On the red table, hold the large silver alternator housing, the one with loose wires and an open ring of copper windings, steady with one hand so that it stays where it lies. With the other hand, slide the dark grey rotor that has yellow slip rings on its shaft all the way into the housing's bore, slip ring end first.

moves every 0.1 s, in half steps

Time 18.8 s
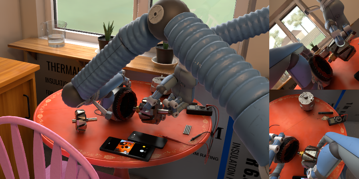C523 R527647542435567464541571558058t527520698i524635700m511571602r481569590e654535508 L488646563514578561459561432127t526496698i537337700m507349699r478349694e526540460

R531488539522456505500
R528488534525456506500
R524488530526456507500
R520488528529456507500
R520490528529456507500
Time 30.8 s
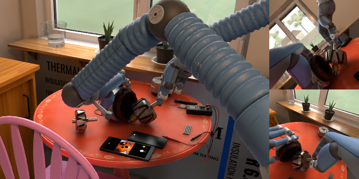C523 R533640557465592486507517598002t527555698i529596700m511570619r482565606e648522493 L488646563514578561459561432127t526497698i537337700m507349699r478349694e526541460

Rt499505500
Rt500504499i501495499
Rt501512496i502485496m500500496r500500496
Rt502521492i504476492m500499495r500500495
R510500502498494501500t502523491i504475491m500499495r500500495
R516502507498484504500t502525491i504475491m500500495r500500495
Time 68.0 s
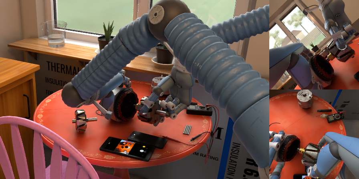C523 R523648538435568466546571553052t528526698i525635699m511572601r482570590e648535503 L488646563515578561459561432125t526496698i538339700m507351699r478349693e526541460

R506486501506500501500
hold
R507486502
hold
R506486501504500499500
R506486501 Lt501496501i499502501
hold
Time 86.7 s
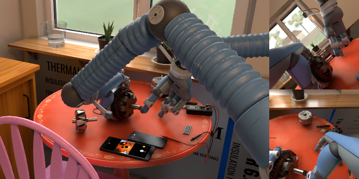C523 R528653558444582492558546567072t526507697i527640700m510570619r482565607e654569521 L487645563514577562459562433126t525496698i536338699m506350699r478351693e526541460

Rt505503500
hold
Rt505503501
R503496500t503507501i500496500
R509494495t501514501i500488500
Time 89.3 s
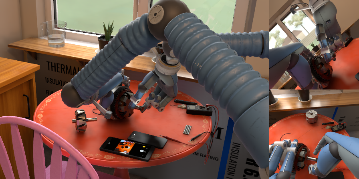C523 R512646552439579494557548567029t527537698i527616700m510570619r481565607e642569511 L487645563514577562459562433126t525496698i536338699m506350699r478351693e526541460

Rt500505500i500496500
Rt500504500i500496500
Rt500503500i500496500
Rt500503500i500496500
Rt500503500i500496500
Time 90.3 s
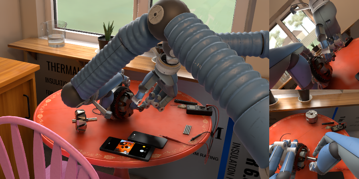C523 R512646552440579494557548567014t527547698i529605700m510570619r481565607e642569511 L487645563514577562459562433126t525496698i536338699m506350699r478351693e526541460

Rt500503500i500495500
Rt500503500i500495500
Rt500503500i500495500
Rt500503500i500495500
Rt500504500i501495500
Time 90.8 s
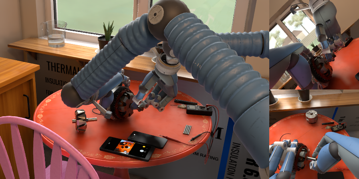C523 R512646552440579494557548567005t527552698i529597700m510570619r481565607e642569511 L487645563514577562459562433126t525496698i536338699m506350699r478351693e526541460

Rt500504500i500500499
Rt500504500i500501500
Rt500499500i500499500
Rt501508497i502489497m500500497r500500497
Rt501517494i503479493m500499495r500500495
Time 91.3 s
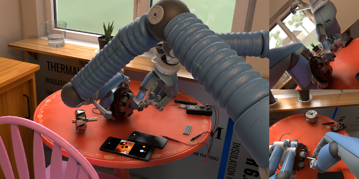C523 R512646552440579494557548567000t527556697i530595700m510570619r481565606e642569511 L487645563514577562459562433126t525496698i536338699m506350699r478351693e526541460

Rt502523492i504475491m500499495r500500495
Rm500500495r500500495
Rm500500495r500500495
Rm500500495r500501495
Rm500500495r500501496
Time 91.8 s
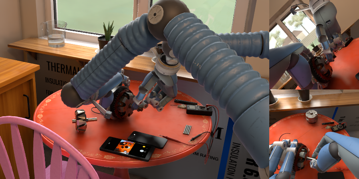C523 R512646552440580494557548567000t527557697i530593699m511570610r481565597e641569511 L487645563514577562459562433127t525497698i536338699m506350699r478351693e526540460

Rm500500495r500501496
R506494498494500505500m500500495r500501496 Lt504494501i500504501m501503501
R509494498488502510500m500500495r500501496
R513496500480502516500
R514496502475504520500m500502497r500502498
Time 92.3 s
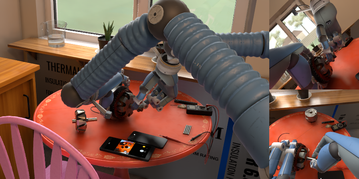C523 R512646552437577491556553564000t526557697i530593699m511570603r481567591e644570513 L487645563514577562459562433128t525497698i536338699m506349699r478351693e526540460

R512498503472504523500
R509498505472504523500
R507498505475502520500
R504498505483500514500e509542511
R501496502489500509500
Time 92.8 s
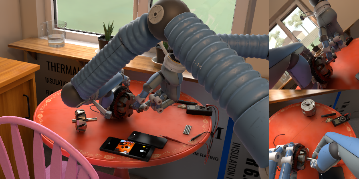C523 R512647553427566481549569552000t526558697i530593699m511572601r481569590e652575520 L487645563514577562459562433128t524498698i536338699m506348699r478351693e526540460

R499496498
R497496497
R496494495
R497494497
R502492499
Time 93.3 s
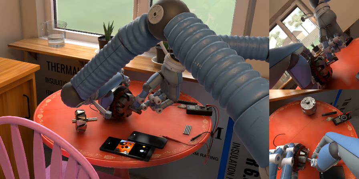C523 R512646553426564480548571551000t527566694i531586697m511572601r481569590e652577520 L487645562514577562459562433131t524499698i536339699m506347699r478351693e526540460

R502496499t502512496i503485494
Rt502513496i503484494
R503496497t499494504i498509503m500498519r500496516
R503496497t499495504
Rt499497503r500498512
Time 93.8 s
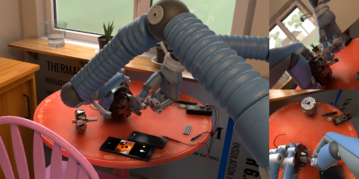C523 R511646553426564479548571551000t526563697i530592700m511569617r482564603e651577520 L487645562515577562458562433132t525500698i536338699m507347700r478351693e526541460

Rt500503500
Rt501506498i501493498m500500499r500500499
Ri501492498m500500496r500500497
Rm500500496r500501496
Rt500501499i501494498m500500496r500501497
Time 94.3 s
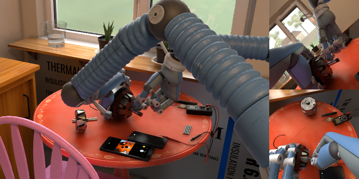C523 R512646554426564480548571551000t527568696i530592700m511570616r482565603e651577520 L488645562515577562458562433132t526500698i536338699m507347700r478351693e526541460

R503496497t500502499i501494498m500500497r500501497 L503496497500500500500
Rt500503499i501493498m500500497
Rt500504499i501493498m500500497r500500498
Rt500505499i501492498r500500498
Rm500500498r500500498
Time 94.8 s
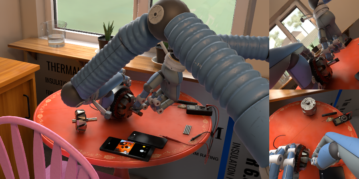C523 R512647554426564480548571551000t527568696i530590699m511570612r481566599e652577520 L488644562515577562458562434132t527500698i536338699m507347700r478351693e526541460

Rt500501500i501496499m500500495r500501496
R502496496t500497501i500499500m500500495r500501496
R502494496t500494501i500502500m500500498
R503492497t499484502i498512501m500500503r500499503
R504488499t500474501i498516500r500499509
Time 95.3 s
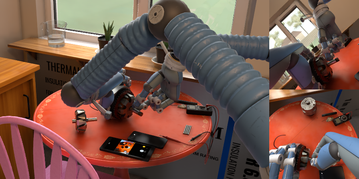C523 R512646553426564479548571551000t527560698i530594700m511570608r482566596e652576520 L488644562515577562458562434131t528500698i537338699m507347700r478351693e526541460

R507486502t501474500i498520500m500500511r500499509
R507482505t500478500i498519500r500499507
R508480504m500499505
R507480505m499500502 Lt499491500
R507482502
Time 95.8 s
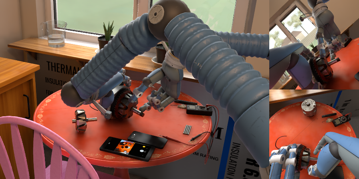C523 R512644554426564479548571551038t526530698i527619700m511569619r482565606e652575520 L488644562515577562458562434131t528499698i537338699m507347700r478351693e526540460

R507484502
R506488501
R506490501
hold
L500498500
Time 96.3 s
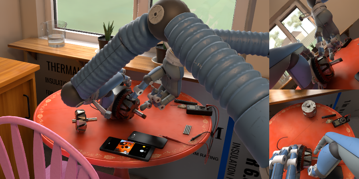C523 R513642555426564479548571551039t526529698i527620700m510570619r482565606e652574520 L488644562515577562458562434129t528498697i537339699m507347700r478351693e526541460

hold
hold
hold
hold
hold
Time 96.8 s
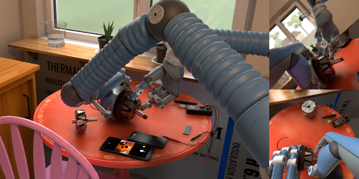C523 R513642555426564479548571551039t526529698i527620700m510570619r482565606e652574520 L488644562515577562458562434128t528497698i537339699m507347700r479352693e525541460

hold
hold
hold
Ri501493499
Ri501492499
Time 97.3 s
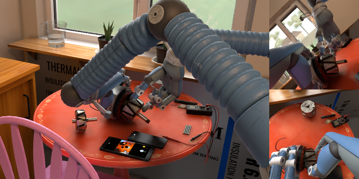C523 R514642555427565479549571550042t526529698i525625700m510570620r482565606e653574520 L488644562515577562458562434128t527497698i536339699m507347700r479352693e525541460

Ri502491499
Ri502490499 L504498499
Ri502489499
Ri502489499
Ri502488499
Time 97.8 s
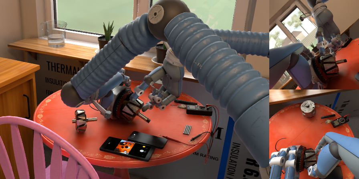C523 R514642555427565480549571550041t526529699i526623700m510570619r482565606e652574520 L488644562515577562458562434128t527497697i536339699m507347700r479352693e525540460

Ri502488499
Ri502488499
hold
Ri502489499
hold
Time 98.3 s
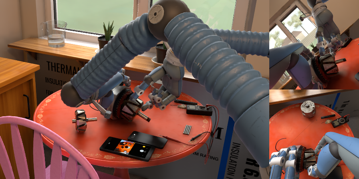C523 R514642555427565480549571550039t526529699i526620699m510570619r482565606e652574520 L488644562515577562458562434128t527497697i536339699m507347700r479352693e525540460

hold
R511490491t500507500i501494500
R524486486503498503500t500509499i500499500
R542484479510496500500t500509499i500501500e544494523
R554484477519492498500t500507500
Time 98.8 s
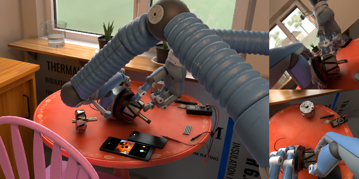C523 R515642554426565480549571551033t527536698i526622700m510570619r482565606e656573523 L488644562515577562458562434128t527497698i536339699m507347700r479352693e525540459

R550486476529488495500t500505500i501499500
R539496479537486491500t500502500i500497500
R522502482541484490500t501509498i501488499m500500496r500500497 L504498499
R510506490542484489500t500501500i500493500m501500500r500500501e486482488
R501510492542484489500i501490500m500500502r500500501 L504498499
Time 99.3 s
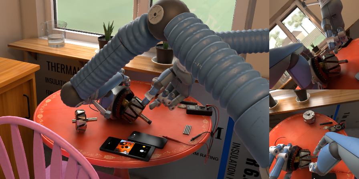C523 R523641551430570489546557568020t527546697i528615699m510570617r482565605e663566525 L487644562515577562459562433128t527497697i536339699m507348700r478352694e525541459

R495512494544484491500t500504499i500495499m500500501r500500499
R493514495542484492500t500498500i500499500m500501501r500500501
R491516495542484492500t500501500i500499500r500500501
R491518495542486492500t501507499i501491499m500500497r500500497
R489522496544486491500t500498501i500497501m500500501r500501500e457506475
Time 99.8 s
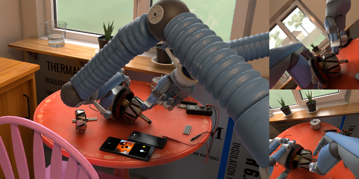C523 R521645551435576505540529587015t527547697i528607699m511570618r482565606e658562522 L487644562515577562459562433128t527497697i536339699m507348700r478352694e525541459

R485532497539488492500t500499500i499500500m500500501r500500501
R482540499535488492500t499494501i499502501
R477552503525492496500 L507498499
R473560508t501498500
R475556510t502499500
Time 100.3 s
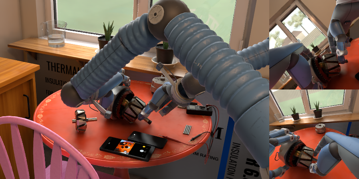C523 R518652552438577516534508594021t524541698i528608700m511570619r482565606e651565518 L487644562514577562459562433128t527497697i536339699m507348700r478352693e525541460

R482544509t503501500
R491524505
R497510500t503502501
hold
Rt502501500
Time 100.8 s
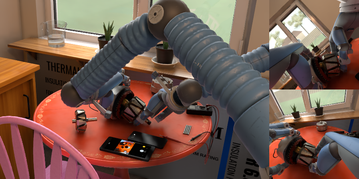C523 R515660553438576517534507594020t526543698i528608700m511570619r482565606e648569516 L487644562514577562459562433128t527497697i536339699m506348700r478352693e526540460

L504498499
hold
R503498500t501505500i501495500
R503498503t500505500i501494500
R503502507t500505500i501494500
R503502510t500505500i500494500
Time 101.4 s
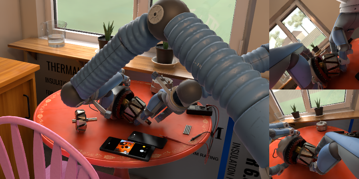C523 R515660554438576517534507594013t526547698i529602700m511570619r482565606e648569516 L487644562515577562459562433128t527497697i536339699m506348700r478352693e525540460

R505502509t500505500i500494500
Rt500505500i500494500
R504498502t501505500i501494500
Rt501505500i501494500e494520499
Rt500505500i501493500
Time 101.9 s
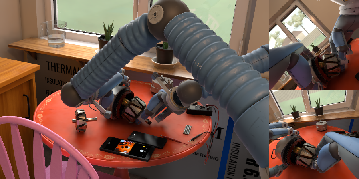C523 R515661555438576517534507594001t526555698i529593701m511570619r482565606e648570517 L487644562515577562459562433128t527497697i536339699m506348700r478352693e525540460

Rt500505500i501493500
Rt500505500i501493500
Rt500505500i500497499
R500496497t500504499i501492498
Rt501514495i503483494m500500496r500500496
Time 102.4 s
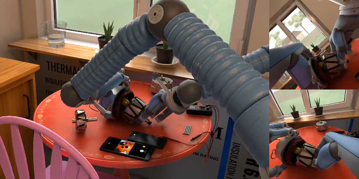C523 R515661555438576517535507594000t526560698i530588701m511570619r482565606e648571517 L487644562515577562459562433128t527497697i536339699m506348700r478352694e525540460

Rt503522492i505474490m500499495r500500495
Rt503525491i505472489m500499495r500500495
Rm500500495r500500495
Rm500500495r500500495
Rt503524491m500500495r500501496
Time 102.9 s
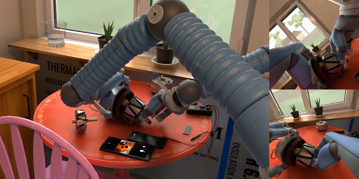C523 R515661555438576517534507594000t526562698i530585700m511570610r482565597e648571517 L487644562515577562459562433128t527497697i536339699m506348700r478352693e525540459

Rm500500495r500501496
Rm500500495r500501496
Rm500500495r500501496
hold
Rm500502497r500502498
hold
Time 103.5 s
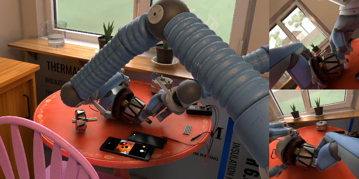C523 R515661555438576517534507594000t526562697i530585700m511571602r482568591e648571517 L487644562515577562459562433128t527497697i536339699m506348700r478352694e525540459

hold
R504492499m500501499r500501499
hold
hold
R503490497
R502488496500502500500
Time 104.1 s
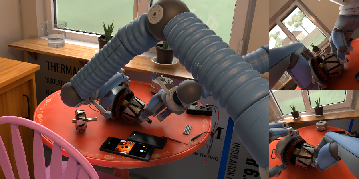C523 R515661555438576517534507594000t526562697i530584700m511572601r482569590e648570517 L487644562515577562459562433128t527497697i536339699m506348700r478352693e525540459

R499486496500504500500
R498482494501506502500
R497480493501506502500
R497476493501506502500
R494474492501506502500
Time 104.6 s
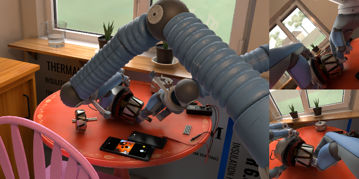C523 R515660555439577519538507592000t526563697i530585700m511572601r482569590e646570515 L487644562515577562458562434128t524498697i536339699m507348700r478352693e525540459

R492472493501506502500
R492470493503506503500
R491470495503506503500
hold
R492476496
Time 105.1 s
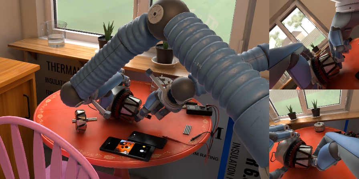C523 R514658554441578522542507590000t526564697i530585700m511572601r482569590e643570513 L487644562514577562458562434128t523498697i536340699m507348700r478351693e525540459

hold
Rt505521492
L510498500
hold
hold
